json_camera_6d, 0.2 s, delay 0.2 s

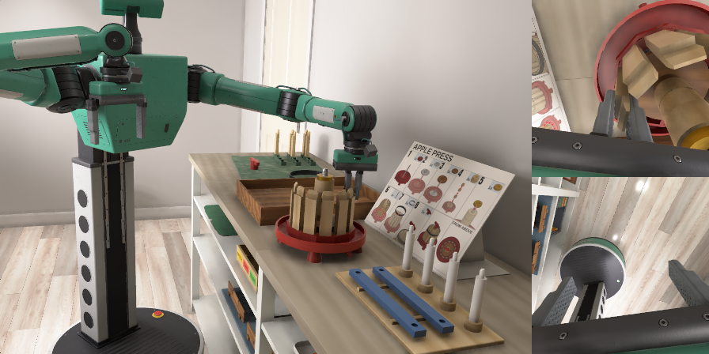R -334 -94 1113, -5 97 26, -64 17 -75, 110. L 235 48 1338, -4 96 27, -100 -3 -5, 13. Base. Camera 530, 5 -97 -26
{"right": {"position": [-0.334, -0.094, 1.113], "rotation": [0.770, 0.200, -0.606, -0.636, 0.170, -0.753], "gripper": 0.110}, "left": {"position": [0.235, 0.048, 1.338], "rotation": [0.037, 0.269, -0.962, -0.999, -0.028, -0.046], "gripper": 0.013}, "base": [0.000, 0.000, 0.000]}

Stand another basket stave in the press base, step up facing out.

{"right": {"position": [-0.333, -0.094, 1.113], "rotation": [0.770, 0.200, -0.606, -0.636, 0.169, -0.753], "gripper": 0.110}, "left": {"position": [0.235, 0.049, 1.339], "rotation": [0.037, 0.268, -0.963, -0.999, -0.029, -0.046], "gripper": 0.040}, "base": [0.000, 0.000, 0.000]}
